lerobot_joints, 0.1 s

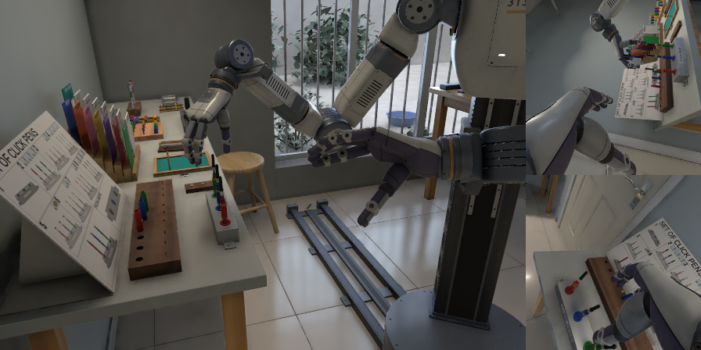R joints 5 30 56 105 40 -96 -25, 384 -614 170, 7 -1 -100, 97 -24 7, 84, tips 15 -4 124, 24 96 125, 6 95 125, -10 40 66, -22 39 59. L joints 53 -6 -61 63 108 -32 -110, 563 -298 208, 48 -71 -52, 51 71 -49, 96, tips 15 12 123, 21 -106 124, 4 -106 125, -13 -107 122, -28 -104 102. Torso joints 717. Base. Camera 1085 -207 453, -85 -35 -39, -36 93 -4
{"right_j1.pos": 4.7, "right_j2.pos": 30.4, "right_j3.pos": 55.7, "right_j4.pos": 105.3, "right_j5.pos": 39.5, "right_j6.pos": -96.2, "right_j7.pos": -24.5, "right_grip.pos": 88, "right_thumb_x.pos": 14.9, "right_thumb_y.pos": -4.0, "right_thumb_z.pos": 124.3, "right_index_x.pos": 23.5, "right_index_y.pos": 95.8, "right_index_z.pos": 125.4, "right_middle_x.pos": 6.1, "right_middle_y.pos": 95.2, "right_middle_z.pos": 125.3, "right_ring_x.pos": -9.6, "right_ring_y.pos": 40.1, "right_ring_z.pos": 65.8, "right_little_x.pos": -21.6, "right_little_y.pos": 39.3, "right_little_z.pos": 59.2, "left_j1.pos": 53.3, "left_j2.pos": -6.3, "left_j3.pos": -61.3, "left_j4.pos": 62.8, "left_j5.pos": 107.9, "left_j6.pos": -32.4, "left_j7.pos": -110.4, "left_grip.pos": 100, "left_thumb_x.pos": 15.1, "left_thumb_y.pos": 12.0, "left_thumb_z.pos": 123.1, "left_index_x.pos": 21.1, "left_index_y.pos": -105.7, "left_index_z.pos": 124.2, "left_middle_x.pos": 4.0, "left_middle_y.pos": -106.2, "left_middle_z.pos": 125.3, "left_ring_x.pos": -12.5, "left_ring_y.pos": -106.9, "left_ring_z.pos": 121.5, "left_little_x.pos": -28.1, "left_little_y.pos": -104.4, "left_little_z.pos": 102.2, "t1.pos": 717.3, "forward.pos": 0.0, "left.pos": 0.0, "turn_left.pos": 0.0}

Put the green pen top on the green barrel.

{"right_j1.pos": 5.9, "right_j2.pos": 30.8, "right_j3.pos": 54.4, "right_j4.pos": 102.4, "right_j5.pos": 34.5, "right_j6.pos": -93.0, "right_j7.pos": -21.2, "right_grip.pos": 66, "right_thumb_x.pos": 14.9, "right_thumb_y.pos": 8.4, "right_thumb_z.pos": 124.2, "right_index_x.pos": 23.5, "right_index_y.pos": 84.0, "right_index_z.pos": 125.5, "right_middle_x.pos": 6.2, "right_middle_y.pos": 83.5, "right_middle_z.pos": 125.3, "right_ring_x.pos": -9.7, "right_ring_y.pos": 40.4, "right_ring_z.pos": 65.4, "right_little_x.pos": -21.4, "right_little_y.pos": 39.3, "right_little_z.pos": 59.1, "left_j1.pos": 53.3, "left_j2.pos": -6.2, "left_j3.pos": -61.3, "left_j4.pos": 62.8, "left_j5.pos": 107.9, "left_j6.pos": -32.4, "left_j7.pos": -110.4, "left_grip.pos": 100, "left_thumb_x.pos": 15.1, "left_thumb_y.pos": 12.0, "left_thumb_z.pos": 123.1, "left_index_x.pos": 21.1, "left_index_y.pos": -105.7, "left_index_z.pos": 124.2, "left_middle_x.pos": 4.0, "left_middle_y.pos": -106.2, "left_middle_z.pos": 125.3, "left_ring_x.pos": -12.5, "left_ring_y.pos": -106.9, "left_ring_z.pos": 121.5, "left_little_x.pos": -28.1, "left_little_y.pos": -104.4, "left_little_z.pos": 102.2, "t1.pos": 717.3, "forward.pos": 0.1, "left.pos": 0.1, "turn_left.pos": 0.0}
